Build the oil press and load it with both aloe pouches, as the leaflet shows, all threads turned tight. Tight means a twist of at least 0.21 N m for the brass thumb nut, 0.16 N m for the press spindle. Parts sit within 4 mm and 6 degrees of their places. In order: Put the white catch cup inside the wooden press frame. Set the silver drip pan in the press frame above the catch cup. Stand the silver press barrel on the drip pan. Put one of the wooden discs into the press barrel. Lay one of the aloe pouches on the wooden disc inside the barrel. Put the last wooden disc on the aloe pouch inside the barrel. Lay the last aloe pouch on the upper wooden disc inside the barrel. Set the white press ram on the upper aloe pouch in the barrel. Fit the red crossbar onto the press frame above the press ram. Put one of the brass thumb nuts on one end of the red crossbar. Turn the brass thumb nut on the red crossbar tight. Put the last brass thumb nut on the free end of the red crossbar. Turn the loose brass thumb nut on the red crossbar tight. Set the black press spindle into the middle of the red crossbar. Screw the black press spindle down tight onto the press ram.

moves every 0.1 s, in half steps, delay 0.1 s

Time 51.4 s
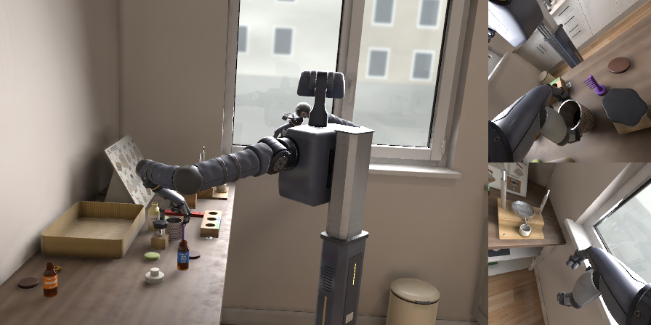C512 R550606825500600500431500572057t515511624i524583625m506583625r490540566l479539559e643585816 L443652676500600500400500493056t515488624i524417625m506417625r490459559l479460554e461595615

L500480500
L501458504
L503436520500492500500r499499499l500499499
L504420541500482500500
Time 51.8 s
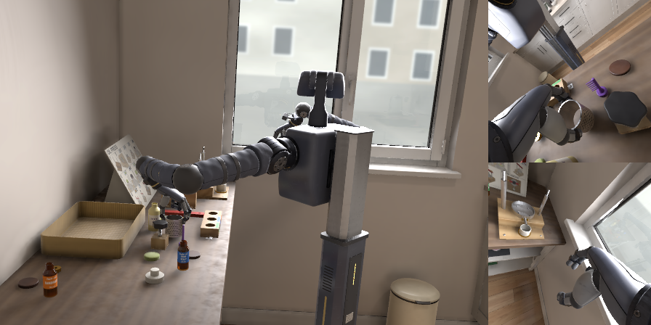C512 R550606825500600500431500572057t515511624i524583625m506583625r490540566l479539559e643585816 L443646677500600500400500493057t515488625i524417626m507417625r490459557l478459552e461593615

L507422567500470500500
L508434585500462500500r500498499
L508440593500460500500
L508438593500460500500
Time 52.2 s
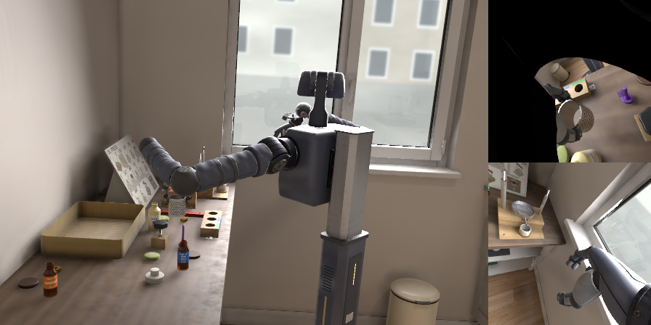C512 R550606825500600500431500572057t515511624i524583625m506583625r490540566l479539559e643585816 L445630692500600500405500470056t515488625i524417626m507416625r490457556l478458551e456600625

L509438592500458500500
L509438592500458500500
L509438592501458499500
L508440593501458499500
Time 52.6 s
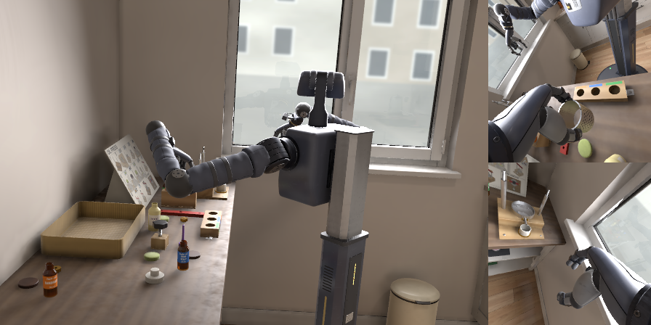C512 R550606825500600500431500572057t515511624i524583625m506583625r490540566l479539559e643585816 L446616713500600499419500442056t515488625i524417626m507416625r490457556l478458551e450603640

L509442595500458500500
L511444596501458501500
L509448598501456501500
L509452598500454500500
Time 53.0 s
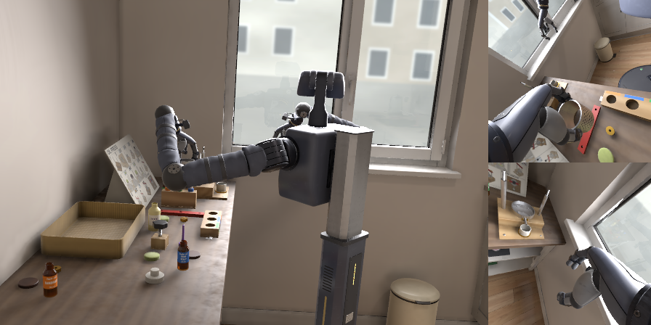C512 R550606825500600500431500572057t515511624i524583625m506583625r490540566l479539559e643585817 L448604734500600499441500419056t515488625i524417626m507416625r490457556l478458551e446601657

L509454600500454500500e492470575
L509458603501454501500e497466576
L511464605501454501500
L509468606501454501500
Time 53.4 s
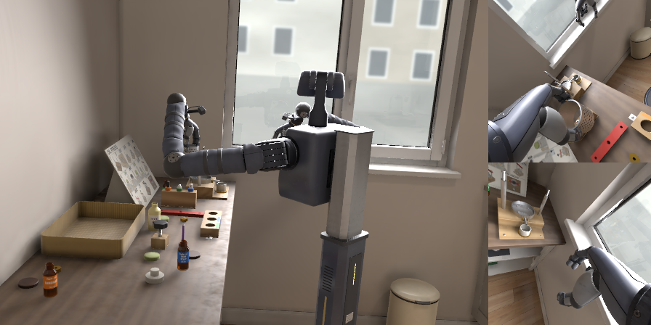C512 R550606825500600500431500572057t515511624i524583625m506583625r490540566l479539559e643585816 L450594757501600499472500404056t515488625i524417626m507416625r490457556l478458551e445593675

L509472606501452501500
L509476609501450501500
L509482609501450501500
L509486609501452501500
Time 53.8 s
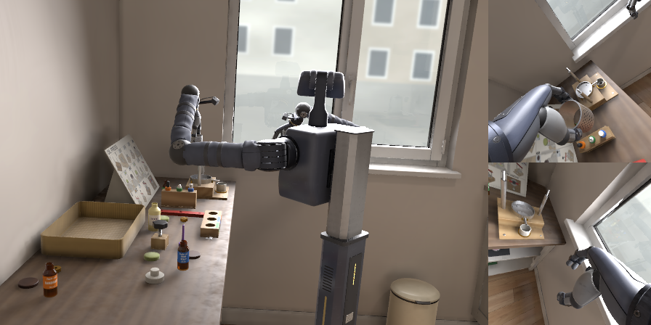C512 R550606825500600500431500572057t515511624i524583625m506583625r490540566l479539559e643585816 L452588780501600500508500400056t515488625i524417626m507416625r490457556l478458551e450585695

L509494609501452501500
L509502609501450501500
L509522606500452500500
L508542599500456500500
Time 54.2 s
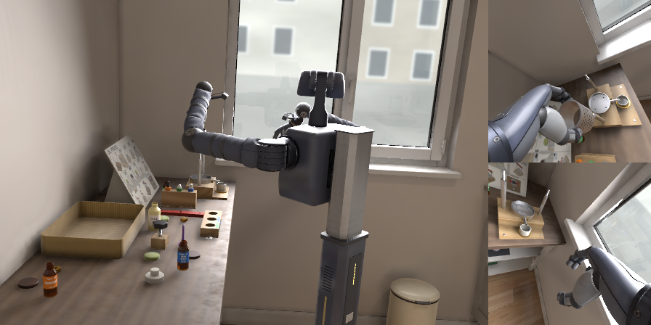C512 R550606825500600500431500572057t515511624i524583625m506583625r490540566l479539559e643585816 L455587804501600500543500410056t515488625i524417626m507416625r490457556l478458551e462578715

L505568585501462501500
L504586566501468501500
L501604544499478501500
L498612527499486501500e518544516
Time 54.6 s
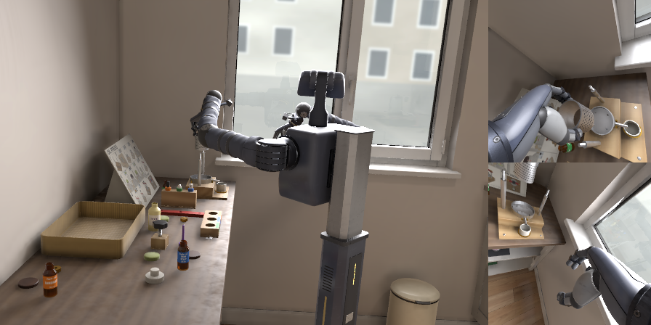C512 R550606826500600500431500572057t515511624i524583625m506583625r490540566l479539559e643585816 L456602822501600500565500424056t515488625i524417626m507416625r490457556l478458551e473582727

L497610514501492501500
L497600506
L500576500
L501548499
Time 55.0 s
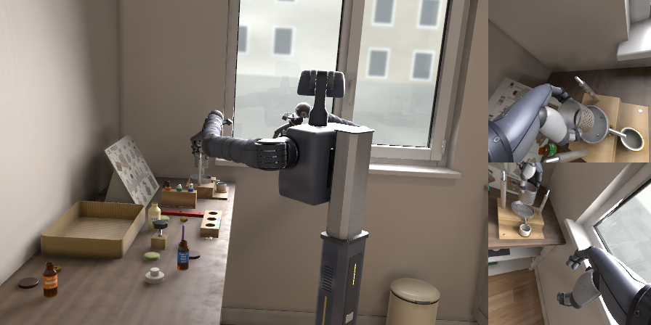C512 R550606826500600500431500572057t515511624i524583625m506583625r490540566l479539559e643585816 L456625825500600500569500428056t515488625i524417626m507416625r490457556l478458551e474592727

L501522499
hold
hold
L500508497497500500500
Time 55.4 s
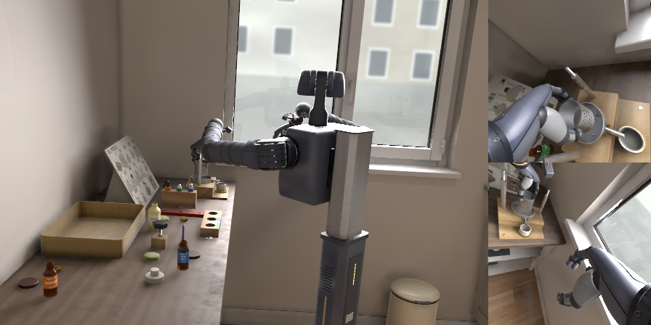C512 R550606826500600500431500572057t515511624i524583625m506583625r490540566l479539559e643585816 L456629825500600500569500428056t515488625i524417626m507416625r490457556l478458551e474594726

L500518497
L500526497
L500526497
L500522500
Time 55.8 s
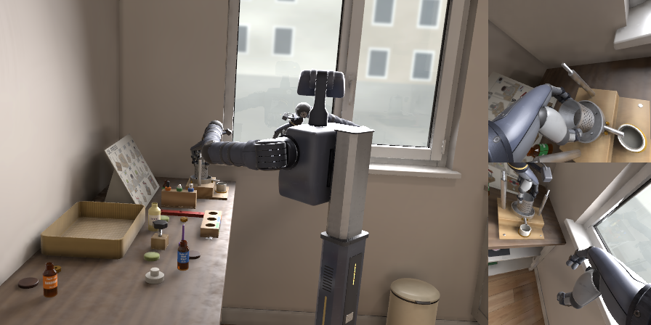C512 R550606826500600500431500572057t515511624i524583625m506583625r490540566l479539559e643585816 L456633824500600499569499428056t515488625i524417626m507416625r490457556l478458551e474596726

L500518500
L501512499
Lt500489499i499505500m500506499
Lt500496500i500502500m500502500
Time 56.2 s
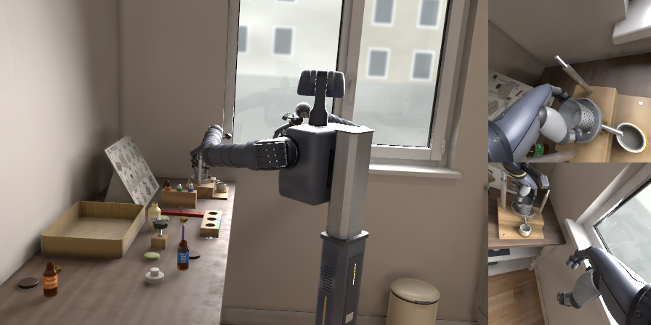C512 R550606825500600500431500572057t515511624i524583625m506583625r490540566l479539559e643585816 L456637824500600499569500427057t515488625i524417626m507416625r490457556l478458551e474598726

Lt500501500i500499500m500499500
Lt500502500i500498500m500498500
Lt500503500i500496500m500497500
Lt500504500i500496500m500496500
Lt500507500i500495500m500495500r500502503l500501501
L500500500r500501503l501502505
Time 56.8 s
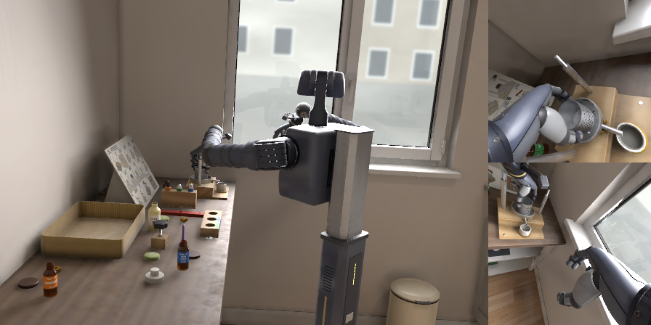C512 R550606825500600500431500572057t515511624i524583625m506583625r490540566l479539559e643585816 L456637824500600499569500428068t515494625i524411626m507411625r490457556l478459552e474598726

Lt500503500r500502506l500501504
Lr500501503l500501502
Lr500500502l500500502
Lr500500502
hold
Lr500500502l501500502
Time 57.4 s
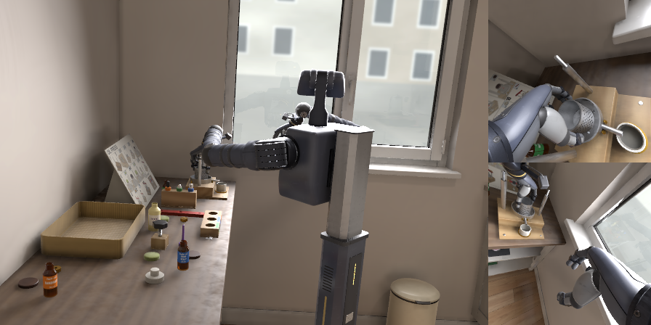C512 R550606825500600500431500572057t515511624i524583625m506583625r490540566l479539559e643585816 L456637824500600499569500428073t515497625i524409626m507409625r490459563l478460557e474598726

Lr500500502
L500496500r500500502
L500482500l500500501
L499462499r500501501l500501501
L499434496r500501501
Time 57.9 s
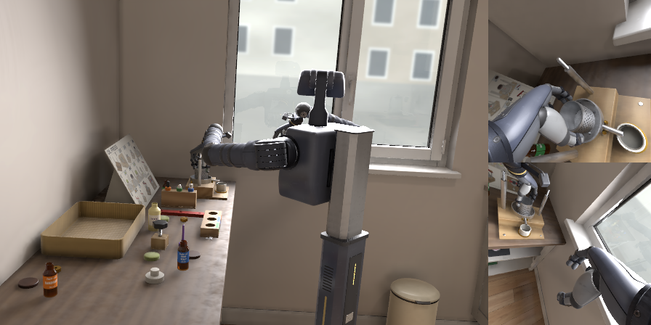C512 R550606826500600500431500572057t515511624i524583625m506583625r490540566l479539559e643585816 L456633824500600499569500427073t515497625i524409626m507409625r490459565l478461559e474596726

L499412490e486450497
L497402475e476452487
L495404458e469464477
L493420436e455474460
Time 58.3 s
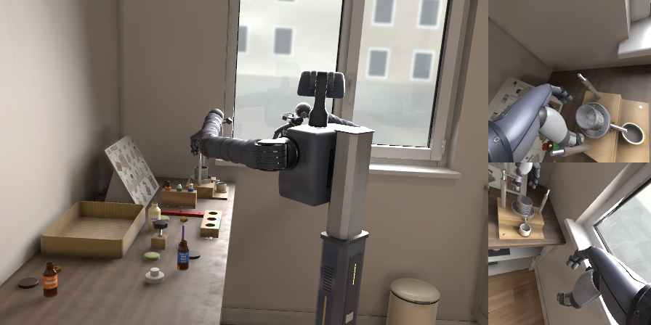C512 R551606826500600500431500572057t515511624i524583625m506583625r490540566l479539559e643585816 L456613819500600499569500428073t515497625i524409626m507409625r490460566l478461560e469587723

L491438419e447490443
L487458404e443504430
L487478395
L488494394
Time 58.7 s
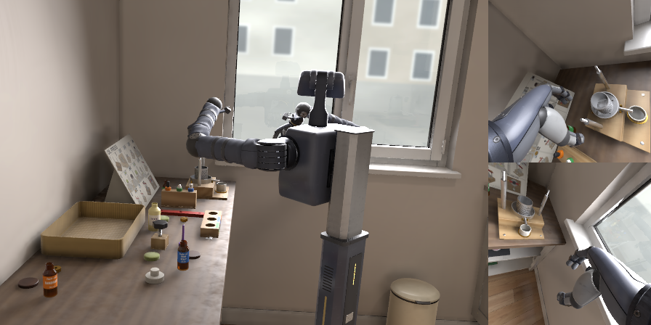C512 R550606825500600500431500572057t515511624i524583625m506583625r490540566l479539559e643585816 L453602799499600500569501428073t515497625i524409626m507409625r490460566l478461560e457587708

L489504392
L488506394
L487508392
L488508391
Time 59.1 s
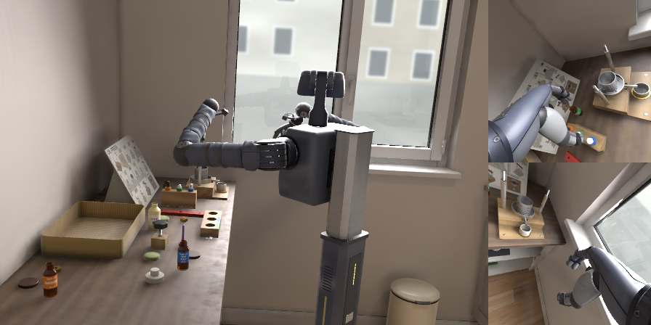C512 R550606826500600500431500572057t515511624i524583625m506583625r490540566l479539559e643585816 L451603776499600500569500428073t515497625i524409626m507409625r490460566l478461560e448592689

L489506392e477508399
L488506394499498499500
L488508394
L488506394500500497500
